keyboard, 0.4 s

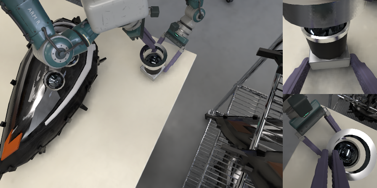R 31 816 472, 45 89 -4, -9 0 -100, 6. L 59 932 455, -56 57 -59, -73 0 69, 72. Camera 951, -1 94 33, 100 1 0

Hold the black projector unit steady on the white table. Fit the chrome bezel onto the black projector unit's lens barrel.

R> d1 f5 w1 x6 L> x6
